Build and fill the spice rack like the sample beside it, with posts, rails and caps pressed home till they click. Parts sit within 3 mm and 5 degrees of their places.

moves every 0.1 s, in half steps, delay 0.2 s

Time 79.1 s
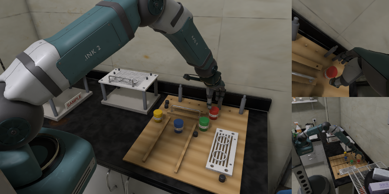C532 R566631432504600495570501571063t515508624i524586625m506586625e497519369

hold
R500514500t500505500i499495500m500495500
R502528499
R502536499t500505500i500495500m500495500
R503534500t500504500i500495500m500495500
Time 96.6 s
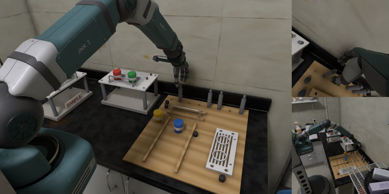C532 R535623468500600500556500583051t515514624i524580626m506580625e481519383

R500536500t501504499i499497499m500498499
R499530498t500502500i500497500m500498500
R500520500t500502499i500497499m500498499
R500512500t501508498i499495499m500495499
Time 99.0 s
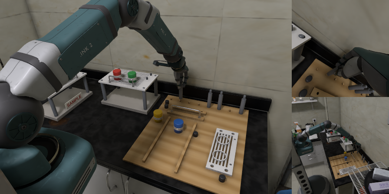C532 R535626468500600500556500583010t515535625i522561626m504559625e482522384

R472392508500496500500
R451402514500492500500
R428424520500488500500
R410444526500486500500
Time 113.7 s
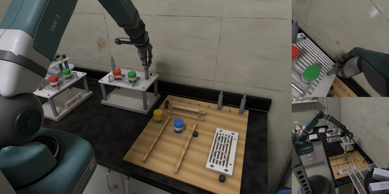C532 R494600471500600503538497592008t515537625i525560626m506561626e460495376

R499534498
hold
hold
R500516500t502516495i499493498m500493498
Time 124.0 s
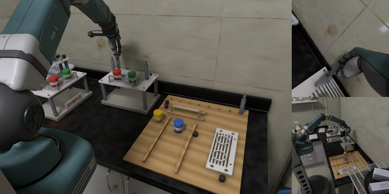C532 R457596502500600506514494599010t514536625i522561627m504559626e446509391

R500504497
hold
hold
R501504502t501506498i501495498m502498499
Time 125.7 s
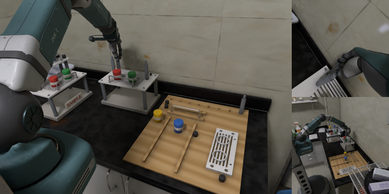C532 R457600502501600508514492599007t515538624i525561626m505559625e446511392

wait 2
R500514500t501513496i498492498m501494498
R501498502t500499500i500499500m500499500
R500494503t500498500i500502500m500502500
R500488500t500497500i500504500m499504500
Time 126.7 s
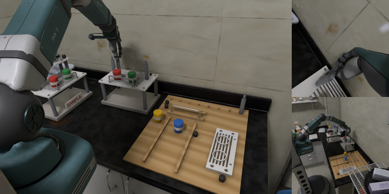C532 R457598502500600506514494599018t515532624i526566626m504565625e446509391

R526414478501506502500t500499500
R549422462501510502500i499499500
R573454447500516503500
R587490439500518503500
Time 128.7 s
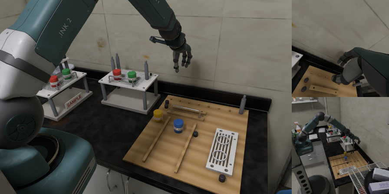C532 R536599456498599511569494572042t515518624i524575626m506576625e476498370

R608532461503520500500
R609532462503520500500
R608532465503520500500
R610532467503518500500
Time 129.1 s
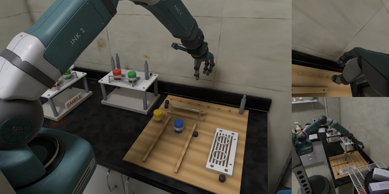C532 R558605448498599513580493560042t515518624i524575626m506576625e487506369

R609532470503518500500
R606532472503516500500
R598536475503514500500
R587538476503512500500
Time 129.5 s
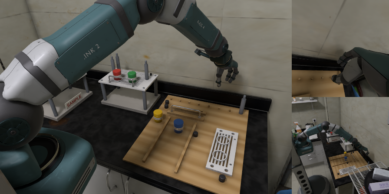C532 R580612441499599515587494549042t515518624i524575626m506576625e498519368

R563538484503510500500
R537534490
R516522495502502499500
hold
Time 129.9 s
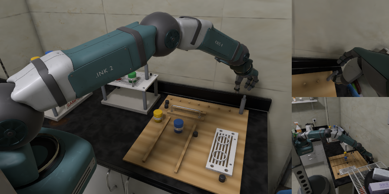C532 R597620437499599517591494541042t515518624i524575626m506576625e506538366

hold
hold
hold
R502516499t500509501i500495500m501490501
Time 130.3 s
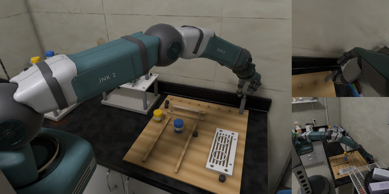C532 R600623436500599517592494540042t515518624i524575626m506575625e507542366

R502530499
R499540498t500504500i500494500m500495500
R500536500t500503500i500494500m500498500
R500530500t501504499i500498500m500497499
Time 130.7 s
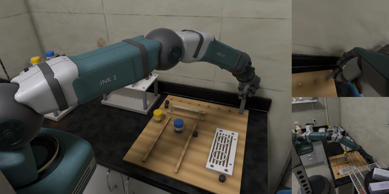C532 R600626436500599517592494540030t515524625i524571626m507568626e507545366

R500522500t500502500i500498500m500499500
R500510500
hold
hold
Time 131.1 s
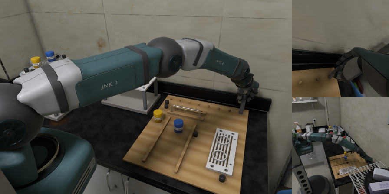C532 R600632436500599517592494540023t515528624i524567626m507565625e507550366

Rt501507500i498496500m498496501
Rt500507500m498495499
Rt500508499i499496500m498494498
Rt501509499i499495500m499493498
Rt501510498i500495499
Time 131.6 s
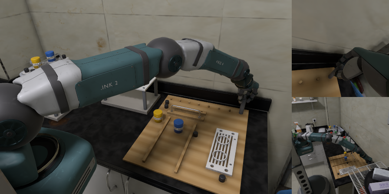C532 R600632436500599517592493540014t515533625i522563626m505562625e507550366

Rt501511498i499494499m500494499
Rt500513497i499493498m500493498
Rt499513496
hold
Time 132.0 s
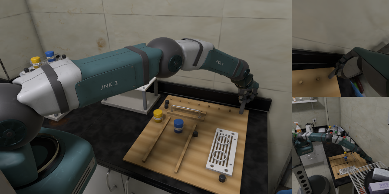C532 R600632436500599517592493540010t516535625i522561626m504559626e507550366

Rt498514496i500493498m501494497
hold
hold
R500490500
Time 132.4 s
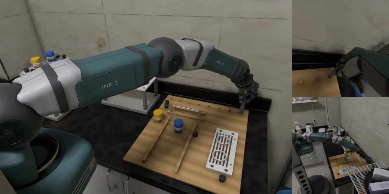C532 R600632436500599517592493540009t515536625i522561626m503559626e507550366

R498478501
R491458504
R475446511500496500500
R451444524500492500500
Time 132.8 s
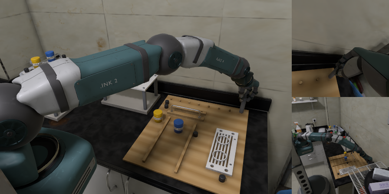C532 R599630436500599517592494540009t514536625i522561626m503560626e507548366

R424450536500490500500
R409456542500488500500
R405462543500486500500
R406468544498486501500
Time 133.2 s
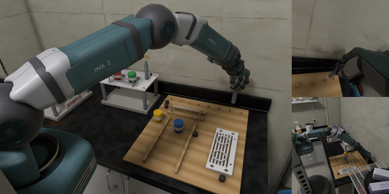C532 R588619442499598517589493545009t514536625i522561626m503560626e503532368

R405468547498486501500
R404468545498484501500
R404468545500484500500
R403468546500484500500
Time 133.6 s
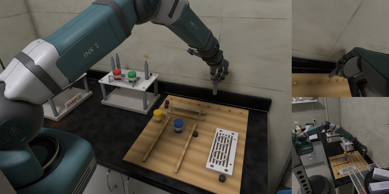C532 R568612451497599517584493554009t514536625i522561626m503560626e494518371

R403468546500484503500
R403468546500484503500
R404468545500484500500
R403468546500484500500
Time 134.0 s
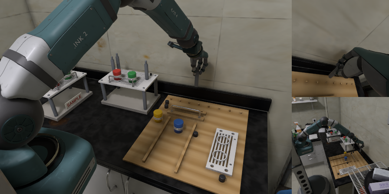C532 R549605460495599516578493563009t514536625i522561626m503560626e485509373

R401468545500484500500
R403466546498484501500
R403468546498484501500
R403466546500484500500
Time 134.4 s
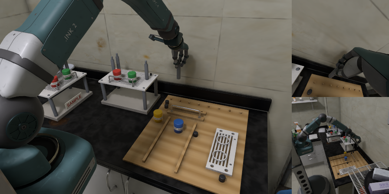C532 R529599469494599516569493572009t514536625i522561626m503560626e475502375

R405470543500484500500
R414472538500486500500
R428476533500488500500
R447482526500490500500
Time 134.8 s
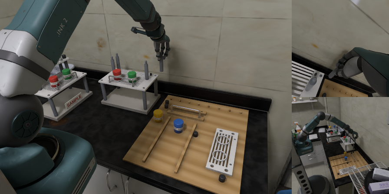C532 R510592478492599515560493579009t514536625i522561626m503560626e467498376

R463488517500494500500
R480494510
hold
hold
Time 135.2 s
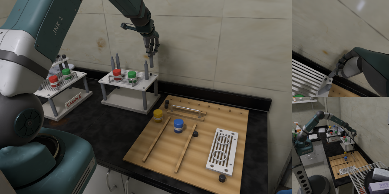C532 R500589482491599514555493583009t514536625i522561626m503560626e462497377

R500500500500500500500
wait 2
R499514498
R495530496500498500500
R495536496
R498530497499498498500
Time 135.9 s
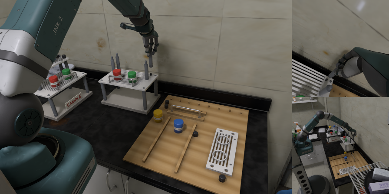C532 R500589482491599514555493583009t514536625i522561626m503560626e462497378

R499522498
R499518498
R500516500
R500514500
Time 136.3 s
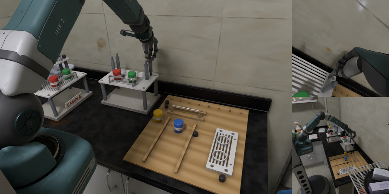C532 R499596482491599514554493584009t514536625i522561626m503560626e462499379

hold
hold
R500500500
hold
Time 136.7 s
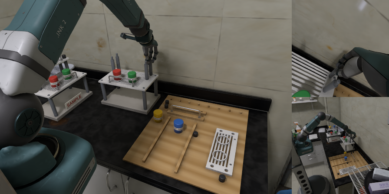C532 R499598482491599514554493584009t514536625i522561626m503560626e463501380

Rt501508498i501496499m503498499
R502504499t502518494i500491497m503494497
R504510499t503527489i499487495m501489494
R503518498t504530487i498485494m500486493
R502522499
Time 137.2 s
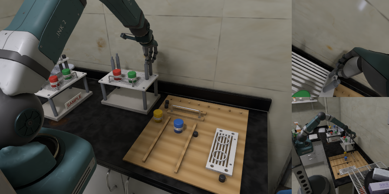C532 R499599482491599514554493584010t515536625i524561626m506561626e463501380

R498530497500500500500
R498538497
R498538497
R499536498
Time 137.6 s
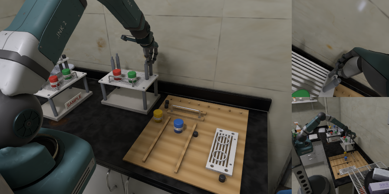C532 R499600482492599515554492584008t515537625i525560626m507561625e463502381

hold
hold
R500518500t501515495i498493498m499493498
R501502502t500499500i500499500m500499500
R500496503t500498500i500502500m500502500
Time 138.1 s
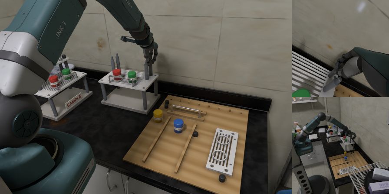C532 R499601481492598516554491583008t516538625i525560626m507562625e463502381

R501490502t500496500i500504500m500504500
R500478500t500489499i500509499m500510499
R503468498t500488499i499508500m500509500
R518474484490500500500t500493499i499503500m500502500
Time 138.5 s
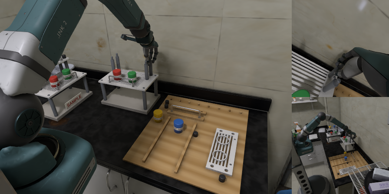C532 R499599482491599514554493584016t515534625i525564626m507565625e463501381

R538486470478498501500i499499500m500497500
R554512455470496502500t500501500
R563536447465494503500
R566550444466494505500
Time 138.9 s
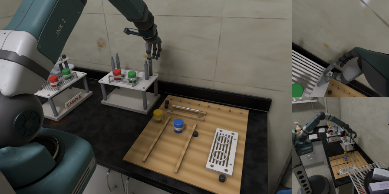C532 R504595477491599504554501584029t515525624i524568626m507569625e464499379

R569554445466494508500
R569554445467494509500
R567554443468494511500
R567554443469492512500
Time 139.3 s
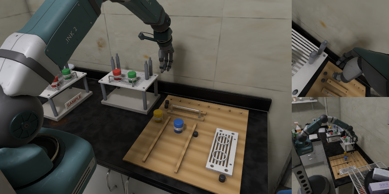C532 R518605465487597479550524583027t516526624i524568625m507568625e472507380

R567556443471492514500
R566560444472492516500
R561564448475492516500
R547566456481494514500
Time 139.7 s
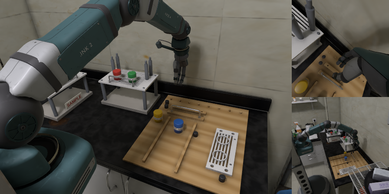C532 R529615454481590460543544579027t516526624i524568625m507568625e483522383

R530566463487498509500
R510554473494500505500
R496538478
R493520488
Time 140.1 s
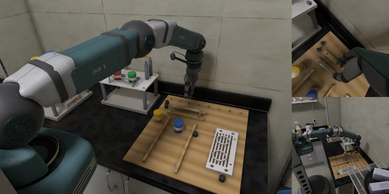C532 R539628444475581447535559573027t516526624i524568625m507568625e491543383

hold
hold
hold
hold
R497508492t500504500i500495500m500496500
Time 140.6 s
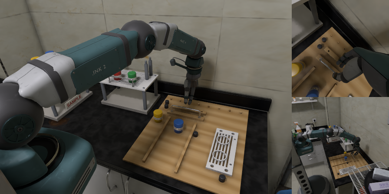C532 R538633441474580446535560572027t516526624i524568625m507568625e491543383

R493518488
R494522485t500504500i500496500m500496500
R493518488t500501500m500499500
R496514491t500505499i499497499m500498499
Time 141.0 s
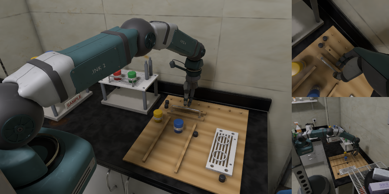C532 R538635439474580446535560572020t516529624i524564626m507565625e492542383

R497510492t500501500i499499500m500499500
Rt500504499i499497499m500498499
Rt499498501i500501501m500501501
Rt500502500i500499500m500499500
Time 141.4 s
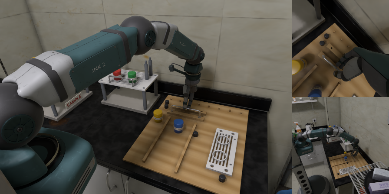C532 R537638437474580446535560572015t516532624i523561625m507563624e492540382

Rt500505499i500498500m500498500
Rt500504500i500495500m500496500
Rt499503500m500496500
Ri501495500m500496501
Rt500503501i500495500m500496501
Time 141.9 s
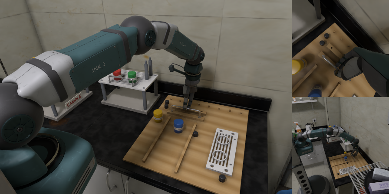C532 R537638437474580446535560572008t516536624i523558626m507560625e492540382

Ri500494499m500495500
Rt500499500i500499500m500494500
Rt500504498i500498499m500499499
Rt501509497i499496499m499499498
